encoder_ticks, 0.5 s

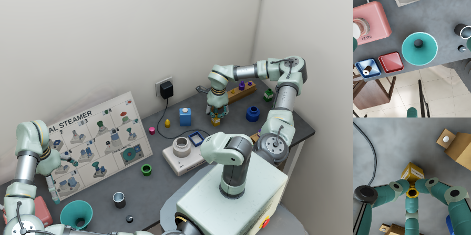R joints 105 72 -122 107 -116 85 -65, 419 -433 70, 1 0 -100, -25 -97 0, 11, tips 0 -13 146, 11 6 147, -13 7 146. L joints 111 46 -96 91 -118 123 -87, 515 286 284, 0 0 -100, 0 -100 0, 142, tips 0 82 147, 71 -41 147, -71 -41 147. Torso joints 401. Base. Camera -239 459 1378, 45 -45 -77, -72 -70 -2
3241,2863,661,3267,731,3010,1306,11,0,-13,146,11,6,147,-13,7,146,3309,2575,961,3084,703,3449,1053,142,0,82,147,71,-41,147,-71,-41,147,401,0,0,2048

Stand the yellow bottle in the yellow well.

3393,3023,666,3338,657,3226,1123,0,0,-2,141,-3,-1,138,1,0,138,3310,2576,961,3086,703,3449,1053,142,0,82,147,71,-41,147,-71,-41,147,401,0,0,2048
